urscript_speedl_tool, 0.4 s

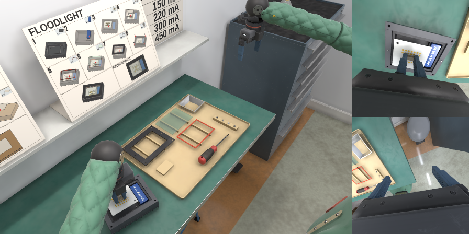R 314 627 1098, 0 100 0, 75 0 67, 110. L -196 792 479, 0 100 0, 83 0 56, 17. Camera 863, -1 68 74, 100 2 0

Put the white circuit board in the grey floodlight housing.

speedl(in_tool([0.000, 0.000, 0.000, 0.00, 0.00, 0.00]), a=5) # right
rq_move(0) # right
speedl(in_tool([0.000, -0.002, 0.051, 0.00, 0.00, 0.00]), a=5) # left
rq_move(229) # left
